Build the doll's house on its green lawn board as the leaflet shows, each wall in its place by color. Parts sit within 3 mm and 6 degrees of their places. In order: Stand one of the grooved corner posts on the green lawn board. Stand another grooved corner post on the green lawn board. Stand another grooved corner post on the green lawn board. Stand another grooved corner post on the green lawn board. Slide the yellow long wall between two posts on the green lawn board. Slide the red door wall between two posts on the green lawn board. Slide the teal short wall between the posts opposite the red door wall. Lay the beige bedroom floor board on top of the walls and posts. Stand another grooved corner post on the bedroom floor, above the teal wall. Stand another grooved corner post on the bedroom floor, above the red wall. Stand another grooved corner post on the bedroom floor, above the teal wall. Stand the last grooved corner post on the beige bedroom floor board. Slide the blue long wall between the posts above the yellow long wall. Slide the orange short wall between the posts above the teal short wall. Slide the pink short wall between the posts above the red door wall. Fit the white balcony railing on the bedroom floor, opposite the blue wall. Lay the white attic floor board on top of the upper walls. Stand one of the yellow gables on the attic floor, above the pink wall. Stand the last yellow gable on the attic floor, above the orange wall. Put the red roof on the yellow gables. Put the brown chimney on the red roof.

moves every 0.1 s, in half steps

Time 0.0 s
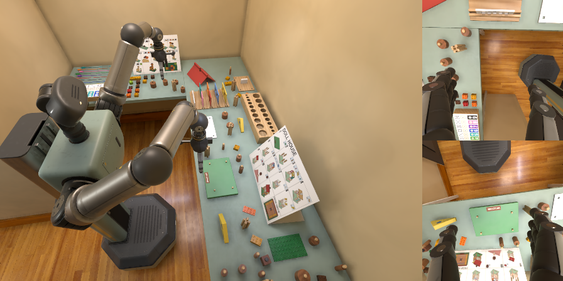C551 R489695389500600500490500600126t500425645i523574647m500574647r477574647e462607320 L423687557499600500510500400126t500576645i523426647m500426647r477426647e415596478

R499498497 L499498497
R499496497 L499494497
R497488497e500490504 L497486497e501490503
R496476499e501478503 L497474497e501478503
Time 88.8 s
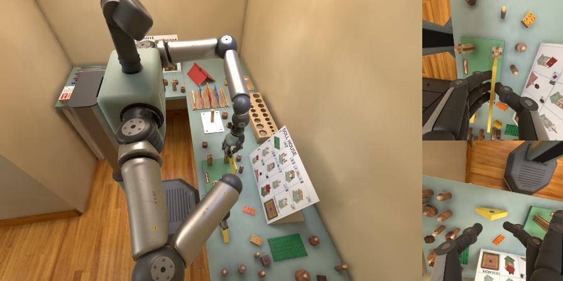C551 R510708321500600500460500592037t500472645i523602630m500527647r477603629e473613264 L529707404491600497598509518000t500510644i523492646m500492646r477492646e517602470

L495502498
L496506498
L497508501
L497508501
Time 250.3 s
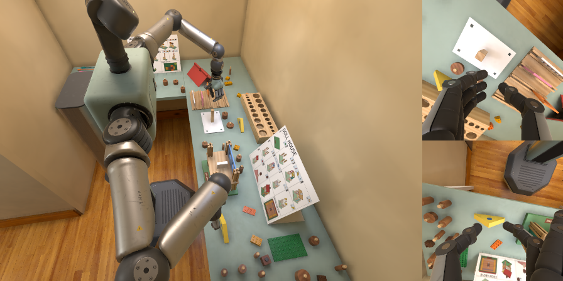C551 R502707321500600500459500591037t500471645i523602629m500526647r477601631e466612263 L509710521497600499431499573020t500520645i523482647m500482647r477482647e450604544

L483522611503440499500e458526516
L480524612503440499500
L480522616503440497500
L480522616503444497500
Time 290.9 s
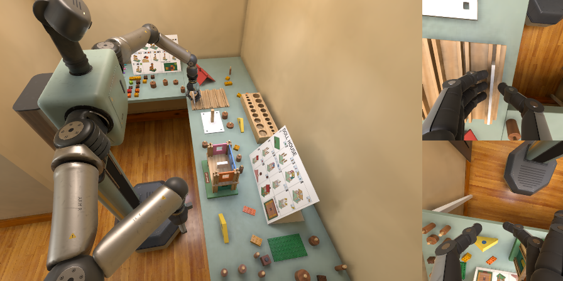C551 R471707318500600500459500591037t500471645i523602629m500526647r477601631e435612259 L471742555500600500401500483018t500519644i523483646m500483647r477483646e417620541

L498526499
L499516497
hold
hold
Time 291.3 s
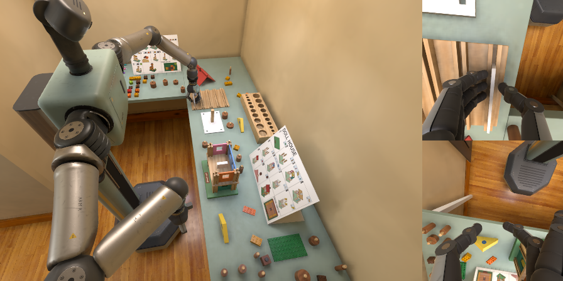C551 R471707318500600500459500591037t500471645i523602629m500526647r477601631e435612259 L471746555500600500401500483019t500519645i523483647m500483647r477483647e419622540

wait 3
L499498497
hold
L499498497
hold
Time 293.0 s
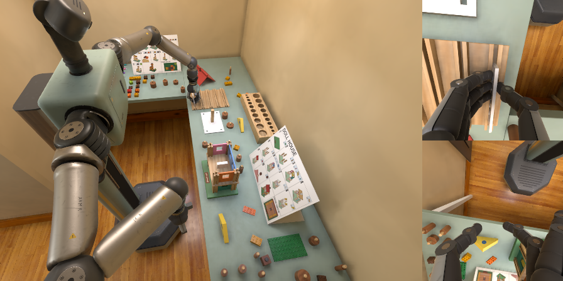C551 R471707318500600500459500591037t500471645i523602629m500526647r477601631e435612259 L471746555500600500401500483004t500513646i523492647m500492648r477492648e419622540

Lt500482491i500508496m500510495r500509495
Lt500477487i500511494m500513493r500513494
L496492498t500478488
L497466497i500512495m500514494r500513494
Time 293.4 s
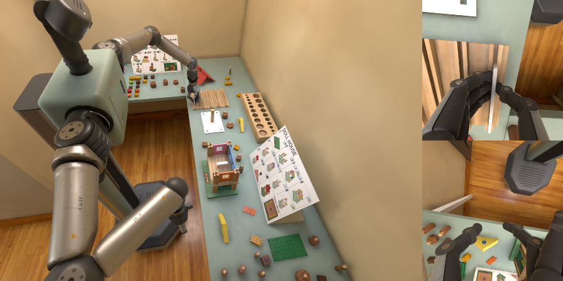C551 R471707318500600500459500591037t500471645i523602629m500526647r477601631e435612259 L471746555500600500401500483000t500511644i523493646m500493647r477493647e419622540

L497438488502506501500i500512495m500514494
L502430457502522501500
L510436424500536500500
L516446406500546500500e506472501
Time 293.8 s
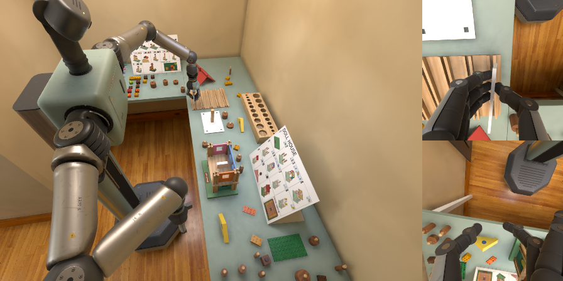C551 R471707318500600500459500591037t500471645i523602629m500526647r477601631e435612259 L472734549500600500400500494000t500510644i523492647m500493647r477493647e413616542

L515454404499550502500
L514458405499550502500
L511462413499548502500
L512462415497550501500
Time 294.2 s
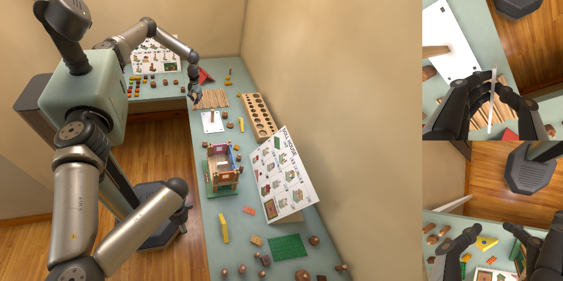C551 R471707318500600500459500591037t500471645i523602629m500526647r477601631e435612259 L476724526499600500406499535000t500510644i523492647m500493647r477493647e417612542

L510464419497550501500
L511464422499550502500e539480487
L510466424499550502500e542476484
L510466424497550501500
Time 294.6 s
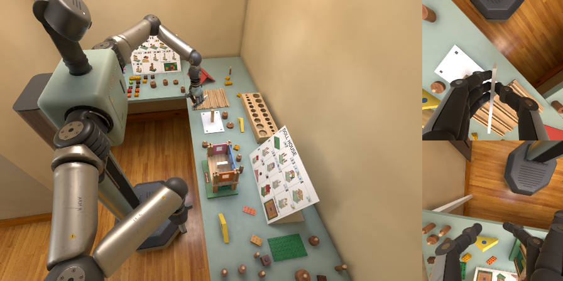C551 R471707318500600500459500591037t500471645i523602629m500526647r477601631e435612259 L479716508499600499426499568000t500510644i523492647m500493647r477493647e424608539

L508468425497550501500
L510468425500550500500t500480490i500513494r500514494
L509468427500548500500
L509468427497548501500
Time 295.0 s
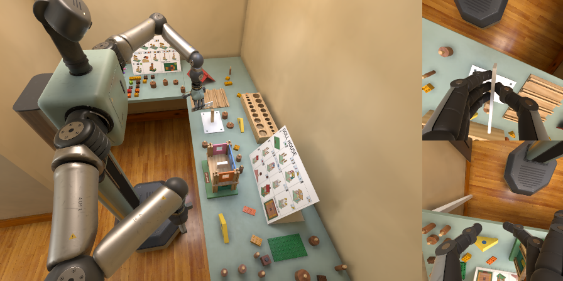C551 R471707318500600500459500591037t500471645i523603629m500526647r477601631e435612259 L482709492498600499457500590000t500510644i523493647m500493647r477493647e433604534

L511468428497550501500e547476469
L510468430497550501500e550474463
L508468429497548501500e549476461
L509468427497550501500
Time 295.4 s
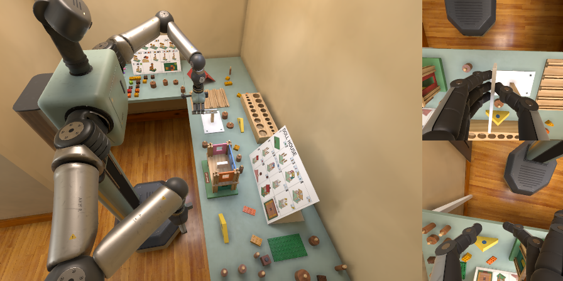C551 R471707317500600500459500591037t500471645i523603629m500526647r477601631e435612259 L485702476497600498493502600000t500511644i523493647m500493647r477493647e443599527

L509470427497550501500
L511466426497550501500
L510466425497548501500
L510466424496548498500e543472445
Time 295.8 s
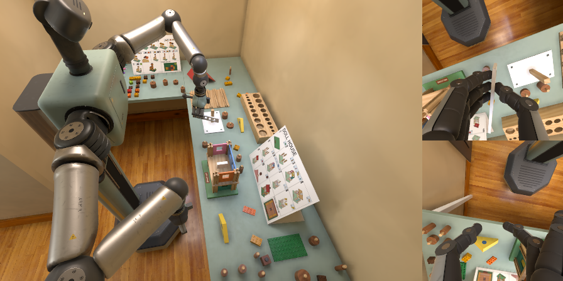C551 R471707317500600500459500591037t500471645i523602629m500526647r477601631e435612259 L487696459495600498530504595000t500511644i523493647m500493647r477493647e453594517

L510466424496550498500
L509466421497548501500
L511464417497548501500
L513462414496550500500
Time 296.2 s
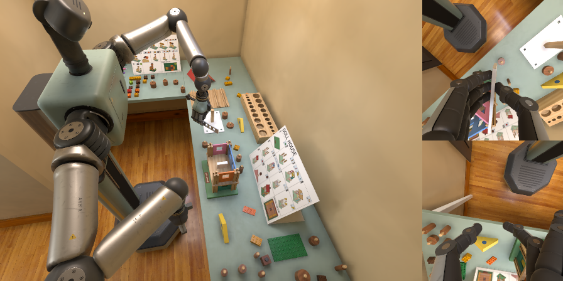C551 R471707317500600500459500591037t500471645i523603629m500526647r477601631e435612259 L490689444495600498560505580000t500511644i523493647m500493647r477493647e462588503

L513462414496548500500
L510464419496542498500e525472426
L510468430498534499500
L506472443498526499500
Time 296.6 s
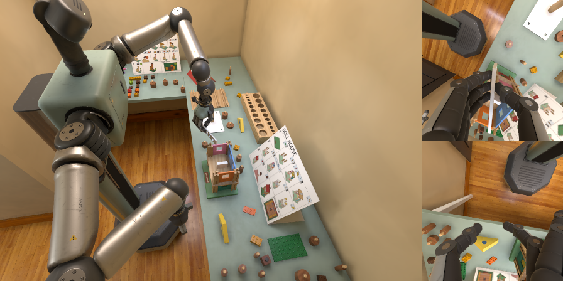C551 R471708317500600500459500591037t500471645i523602629m500526647r477601631e435612259 L494681423494600497584507553000t500511644i523493647m500493647r477493647e467583488

L505478454498520499500
L503484469498514499500
L502490481498508499500
L500494491498504499500
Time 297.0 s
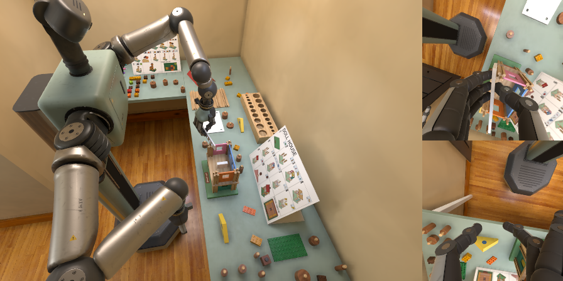C551 R471707317500600500459500591037t500471645i523603629m500526647r477601631e435612259 L495677415494600497590507543000t500511644i523493647m500493647r477493647e469581481

hold
hold
L497500503500500500500
Lt500481491m500515493
hold
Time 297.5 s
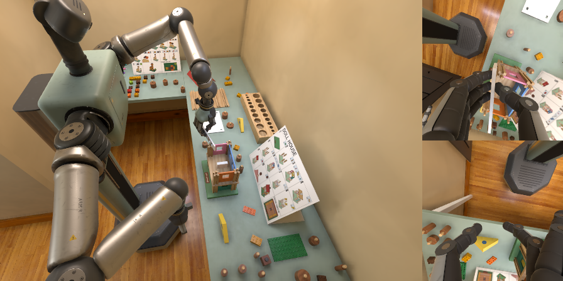C551 R471707317500600500459500591037t500471645i523603629m500526647r477601631e435612259 L495677415494600497590507542000t500511644i523493646m500493647r477493647e469581480

hold
L496500505
hold
hold
